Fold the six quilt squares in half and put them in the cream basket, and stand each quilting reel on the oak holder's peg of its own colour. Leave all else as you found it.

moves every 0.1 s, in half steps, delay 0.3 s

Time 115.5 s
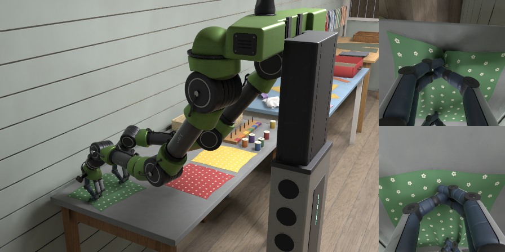C521 R423723675500600500584500445000t500503639i512500643m488502643e521657642 L400723640500600500416500555000t500494639i512494643m488497643e477658570

Rt500515490i500486492m500487493 Li500504501m500504501
Rt500509494i500491495m500492496 Li500504500m500505500
Rt500504498i500495498m500497499 Li500506500
Rt500498501i500500501m500502501 Lt500497499i500506498m500507497
Rt500493503i500505502m500506502 L500500500t500485491i500516492m500517491
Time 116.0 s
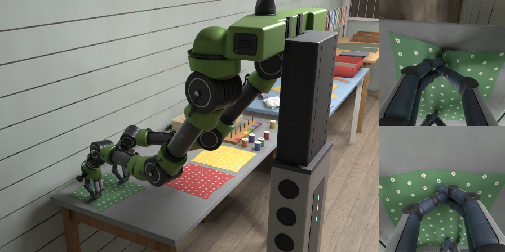C521 R423723675500600500584500445000t500503639i512500643m488502643e521657642 L400723640500600500416500555000t500498644i512494647m488496648e477658570

Rt500492503i500505502m500507502 Lt500474481i500525485m500526484
Rt500493503m500505502 Lt500472478i500528483m500528482
Lt500474479i500526484
Rt500496502i500503501 Lt500476481i500523485m500522485
Rt500511495i500492496m500491496 Lt500482486i500516490m500515490
Rt500498502i500499501m500499501
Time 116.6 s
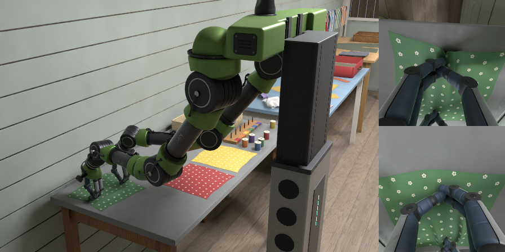C521 R423723675500600500584500445000t500498641i512503645m488508645e521657642 L400723640500600500416500555000t500494642i512499645m488503645e477658570

Rt500498503i500499502m500499502
Rt500498503i500498502m500499502
Rt500502502i500497501m500497501
Rt500503501m500496500
Rt500504500m500495500
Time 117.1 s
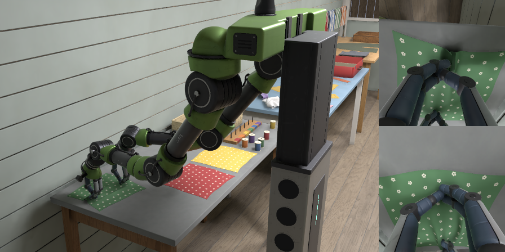C521 R423723675500600500584500445000t500495644i512503646m488506646e521657642 L400723640500600500416500555000t500489638i512506642m488509641e477658570

Rt500514493i500487494m500488495
Rt500526483i500477487m500479488
Rt500533475i500471481m500472482
Rt500530477i500472482
Rt500526480i500476484m500477485
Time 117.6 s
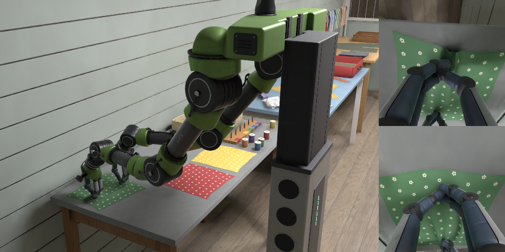C521 R423723675500600500584500445000t500496646i512503648m488504648e521657642 L400723640500600500416500555000t500489638i512506642m488509641e477658570

Rt500518486i500483490m500484490
Ri500486491
hold
Rt500486507i500514506m500512506
Ri500513506
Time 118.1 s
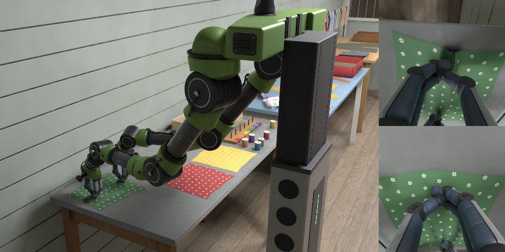C521 R423723675500600500584500445000t500510638i512490641m488492641e521657642 L400723640500600500416500555000t500489638i512506642m488509641e477658570

Rt500487506
Rt500488505i500510504m500509504
hold
Rt500488505i500510505m500509505 Lt500483486
Rt500482505i500516505m500515505 Lt500494494i500505496m500504497
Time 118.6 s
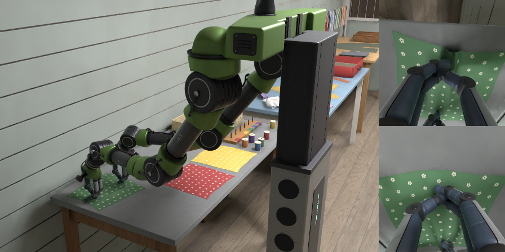C521 R423723675500600500584500445000t500506639i512494643m488496643e521657642 L400723640500600500416500555000t500489638i512506642m488509641e477658570

R503498499t500472506i500522506m500527506 L504500498t500519504i500483503m500481504
Rt500464505i500535506m500533506 Lt500535507i500472504m500470505
Rt500466506i500534507m500533507 Lt500540507i500466505m500464505
Rt500467506 Lt500537509m500466507
Rt500468506i500531508 Lt500530506i500474505m500470506
Rt500488501i500520502m500520502 Lt500516502i500490501
Ri500517500m500517500 Lt500511501m500495500
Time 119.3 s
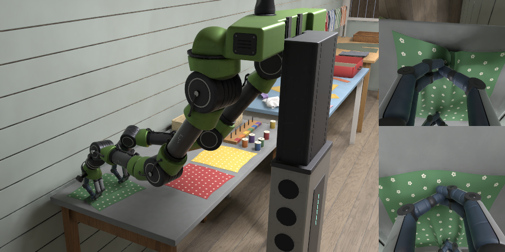C521 R423723675500600500584500445007t500486642i512509645m488510645e521657642 L400723640500600500416500555010t500514642i512485644m488488644e477658570

Rt500499501i500515499m500515499 Lt500509501
Rm500511499
Ri500507499m500508499
Rm500504499 Lt500504500i500501500
Ri500503499m500502499 Lt500497500i500503500m500503500
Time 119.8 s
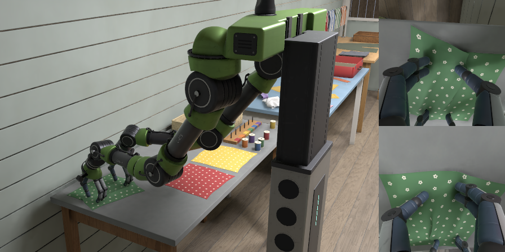C521 R423723675500600500584500445049t500467644i512534647m488533647e521657642 L400723640500600500416500555047t500534645i512470646m488469646e477658570

Rt500501501i500501500m500499500 Lt500492499i500506499m500506499
Rt500508499i500495500m500495500 Lt500488498i500508499m500508499
Rt500521494i500483498m500483498 Lt500491498
Rt500533487i500473494m500472494 Lt500504501i500494501m500495501
Rt500525490i500475494 Lt500509502
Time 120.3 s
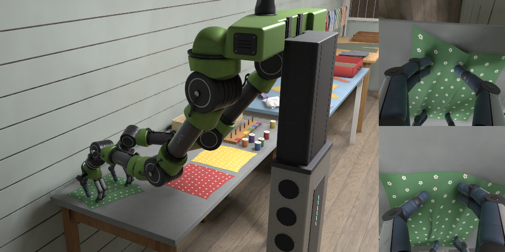C521 R423723675500600500584500445052t500467645i512536645m488537646e521657642 L400723640500600500416500555043t500532645i512472646m488471646e477658570

R500494500t500482506i500509503m500507503 L501494498t500511503
R501488498 L503490499
R503478499 L503480499t500506501i500497500
R504472498i500507501m500507501 L503472499t500503500i500499500
R503468499 L500468500t500500499
